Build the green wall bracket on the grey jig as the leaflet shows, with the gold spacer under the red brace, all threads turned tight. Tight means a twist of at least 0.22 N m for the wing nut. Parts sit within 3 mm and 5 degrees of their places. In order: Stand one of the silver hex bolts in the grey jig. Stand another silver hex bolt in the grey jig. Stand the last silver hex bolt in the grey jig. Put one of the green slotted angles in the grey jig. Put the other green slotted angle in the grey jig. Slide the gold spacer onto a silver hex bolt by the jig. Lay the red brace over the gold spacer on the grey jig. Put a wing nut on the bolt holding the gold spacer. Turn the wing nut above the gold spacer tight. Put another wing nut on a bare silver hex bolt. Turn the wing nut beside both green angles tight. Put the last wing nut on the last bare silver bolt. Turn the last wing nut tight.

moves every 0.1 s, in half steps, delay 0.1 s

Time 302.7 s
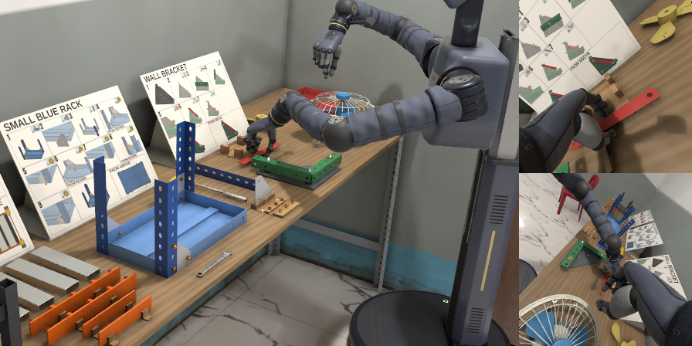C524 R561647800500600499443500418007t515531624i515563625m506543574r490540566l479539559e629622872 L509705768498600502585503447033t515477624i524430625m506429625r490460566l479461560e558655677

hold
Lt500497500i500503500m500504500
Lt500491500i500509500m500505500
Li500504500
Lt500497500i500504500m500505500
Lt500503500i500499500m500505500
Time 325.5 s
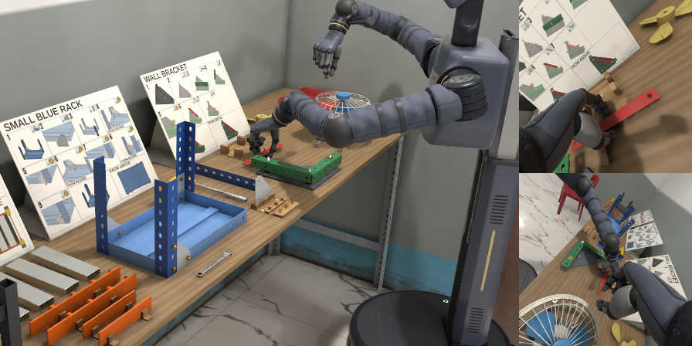C524 R561647800500600499443500418007t515531624i515563625m506543574r490540566l479539559e629622872 L511704767497600501586503448033t515478625i524429626m506429625r490460566l479461559e557651676

hold
hold
L500500500
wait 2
L500498500
L500496500
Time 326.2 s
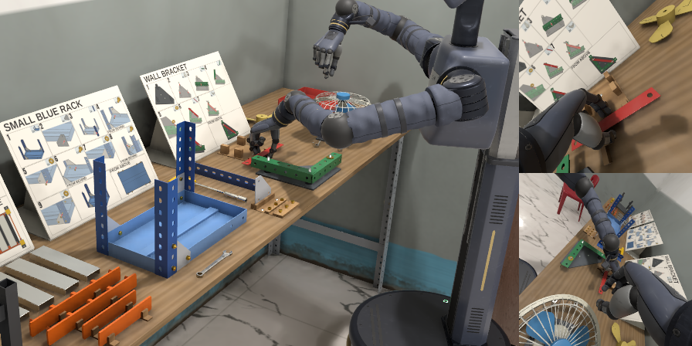C524 R561647800500600499443500418007t515531624i515563625m506543574r490540566l479539559e629622872 L511705767497600501586503448033t515478625i524429626m506429625r490460566l479461559e557651676

L500498500
L500502500
L500504500
hold
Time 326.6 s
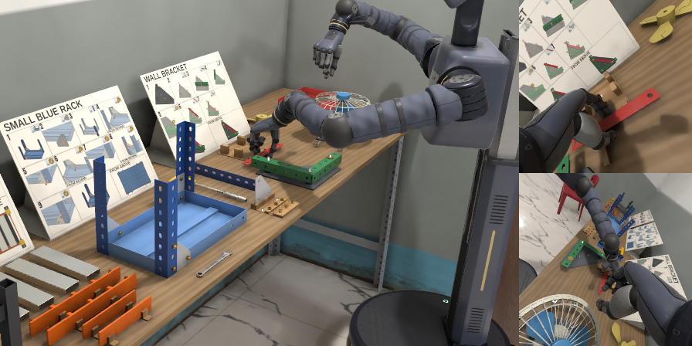C524 R561647800500600499443500418007t515531624i515563625m506543574r490540566l479539559e629622872 L511705767497600501586503448033t515478625i524429626m506429625r490460566l479461559e557652676

hold
hold
L500496500
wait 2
L501502498
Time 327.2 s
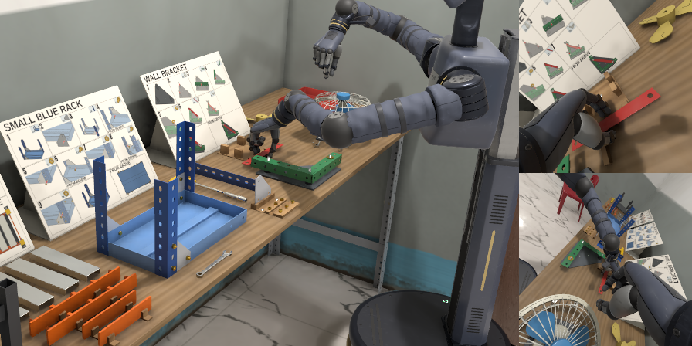C524 R561647800500600499443500418007t515531624i515563625m506543574r490540566l479539559e629622872 L511704767497600501586503448033t515478625i524429626m506429625r490460566l479461559e557651676

hold
L500502500
hold
hold
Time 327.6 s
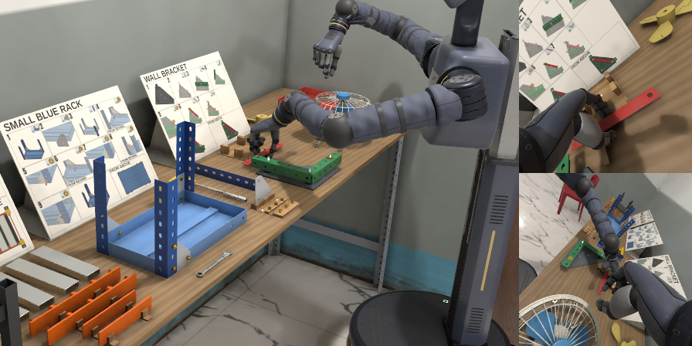C524 R561647800500600499443500418007t515531624i515563625m506543574r490540566l479539559e629622872 L511705767497600501586503448033t515478625i524429626m506429625r490460566l479461559e557652676

Lt500495500i500505500m500504500
Lt500494500i500506500m500505500
Lt500494500i500506500m500505500
Lt500494500i500506500m500505500
Lt500498500i500502500m500501500
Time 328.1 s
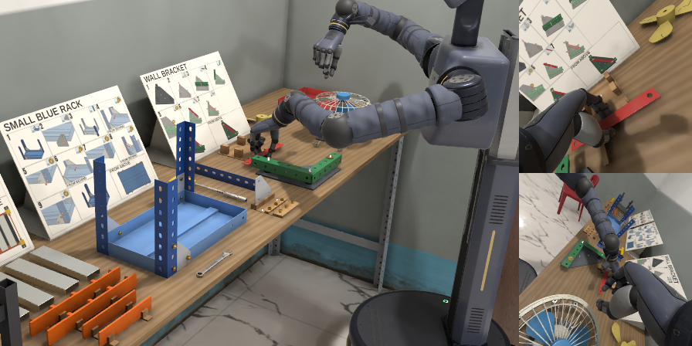C524 R561647800500600499443500418007t515531624i515563625m506543574r490540566l479539559e629622872 L511705767497600501586503448023t515472625i524435626m506434625r490460566l479461559e557652676

Lt501493498i499503499m500502499r500500499l500500499
Lt501488496i499505498m500504498r500500497l500500497
Lt501485495i499507497m500506497l501500497
Lt501487496r500500497
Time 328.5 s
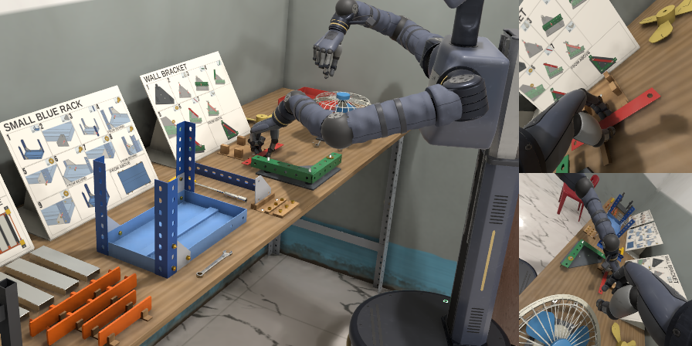C524 R561647800500600499443500418007t515531624i515563625m506543574r490540566l479539559e629622872 L511705767497600501586503448020t515470624i524436625m507435625r490460563l479461557e557652676

Lt501486496i499509498m499507498r500500497l501499498
Li499508498l500500498
Lr500500497l500500498
Lr500500497l500500498
hold
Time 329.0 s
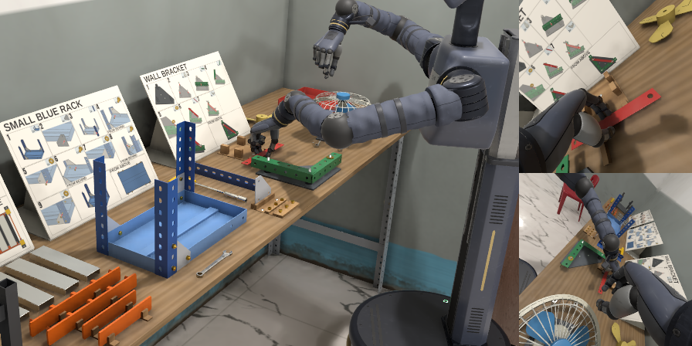C524 R561647800500600499443500418007t515531624i515563625m506543574r490540566l479539559e629622872 L511705767497600501586503448019t515470624i524436625m506436625r490460560l479461554e557652676

L500492500r500499498l500499498
L501486498
hold
L500496500t502486496m500507497r499499499l500499499
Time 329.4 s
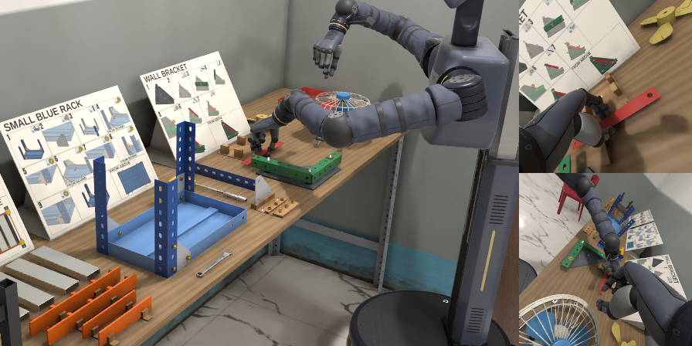C524 R561647800500600499443500418007t515531624i515563625m506543574r490540566l479539559e629622872 L511703767497600501586503448019t515470624i524436625m506436625r491460558l479460552e557651675

hold
hold
L500482500r500499499l500499499
L501466498
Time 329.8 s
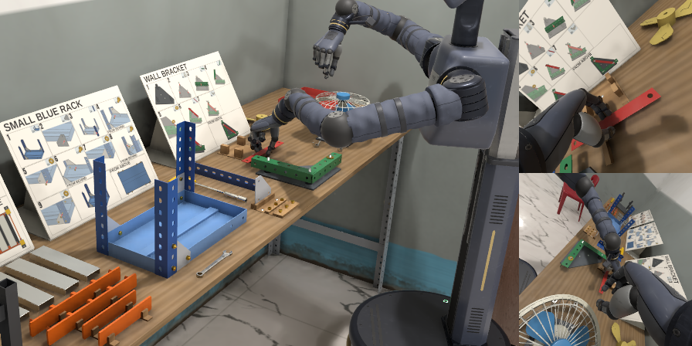C524 R561647800500600499443500418007t515531624i515563625m506543574r490540566l479539559e629622872 L511703767497600501586503448019t515470624i524436625m506436625r490459557l478459551e557650676

L501452498
L504446498500504500500
L513440490500514500500e492464475
L528442476500526500500
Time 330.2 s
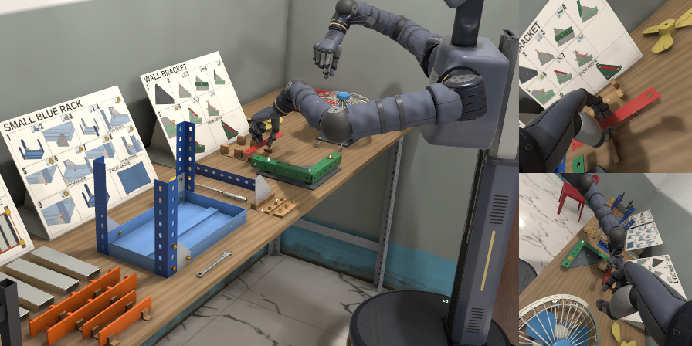C524 R561647800500600499443500418007t515531624i515563625m506543574r490540566l479539559e629622872 L512693767497600501584503446019t515470624i524436625m506436625r490458556l478458551e556645673

L548452456500540500500
L565466442499552502500
L573480436497558500500
L572490437497556500500
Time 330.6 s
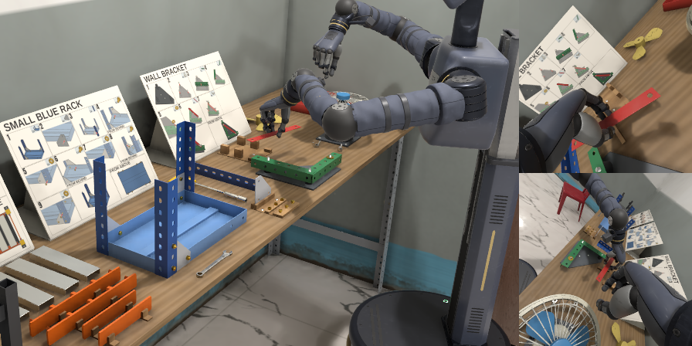C524 R561647800500600499443500418007t515531624i515563625m506543574r490540566l479539559e629622872 L523684757496600502564504423019t515470624i524436625m506436625r490458556l478458551e558641656

L565502445500550500500
L556512453500542500500
L541526464498532499500e519502459
L525534477498522499500e514506475
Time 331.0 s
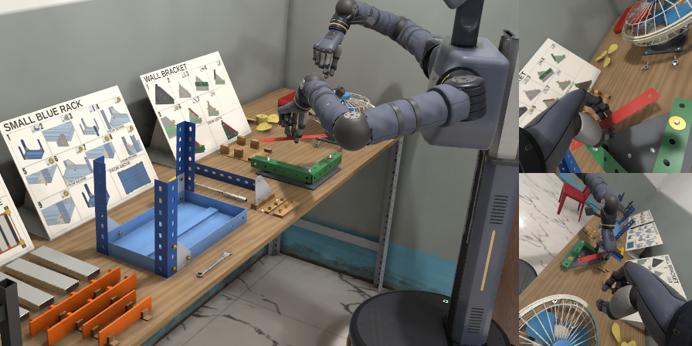C524 R561647800500600499443500418007t515531624i515563625m506543574r490540566l479539559e629622872 L536685746496600502534504406019t515470624i524436625m506436625r490458556l478458551e563642643

L512532489500512500500
L505526497
L500514500500502497500
L500504500
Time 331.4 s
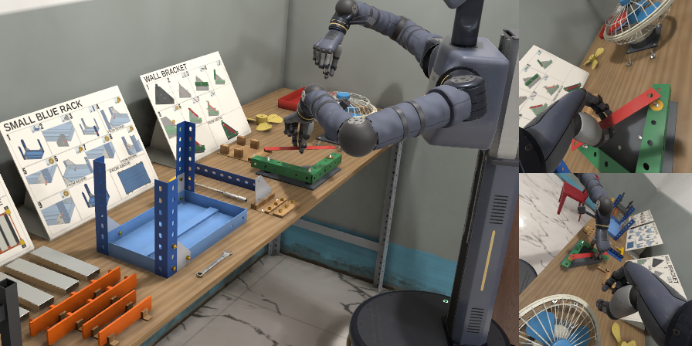C524 R561647800500600499443500418007t515531624i515563625m506543574r490540566l479539559e629622872 L538691744496600502527503404019t515470624i524436625m506436625r490458556l478458551e564644642

L500498500500500500500
hold
hold
L501508493503500500500
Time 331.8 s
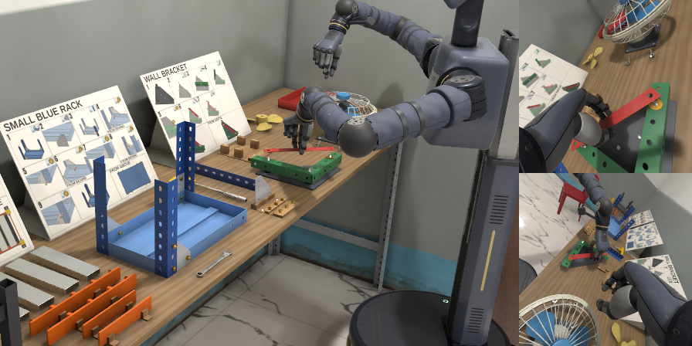C524 R561647800500600499443500418007t515531624i515563625m506543574r490540566l479539559e629622872 L538691744497600502526503404019t515470624i524436625m506436625r490458556l478458551e564644642

L503514487506502500500
L502516488
L501512496
L500510500501500498500
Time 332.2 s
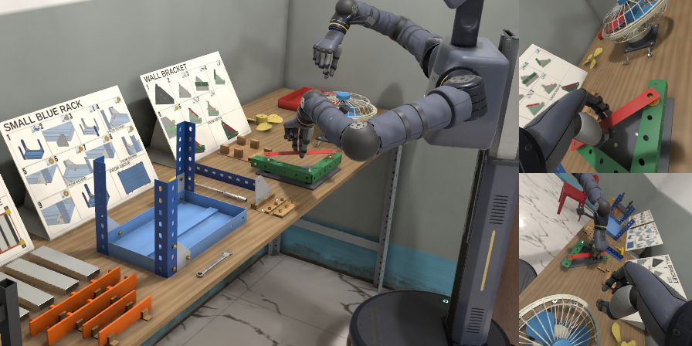C524 R561647800500600499443500418007t515531624i515563625m506543574r490540566l479539559e629622872 L539694742497600505525505403019t515470624i524436625m506436625r490458556l478458551e566646639

L499506502
L500506500
L501508498
hold
